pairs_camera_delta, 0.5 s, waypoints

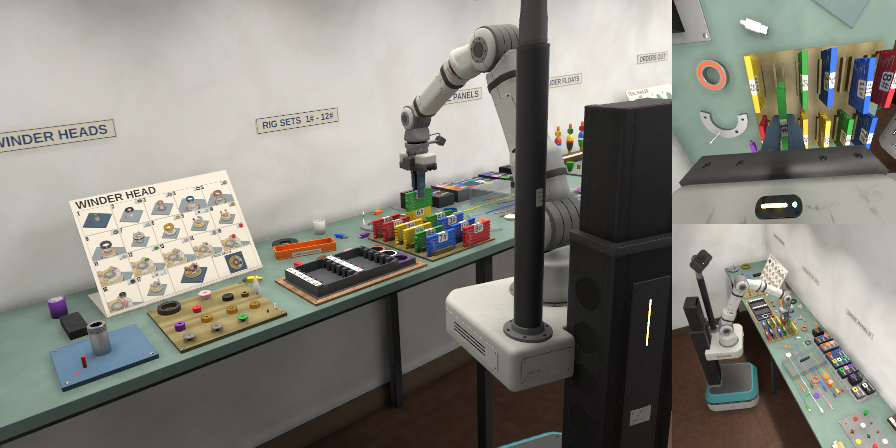R 246 -92 1599, 8 95 29, 56 19 -80, 9. Base. Camera 509, -8 -95 -28

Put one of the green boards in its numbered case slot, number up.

position x=-146 y=+49 z=-123 rotation rx=-0.2 ry=+0.1 rz=+0.0 grip=-9
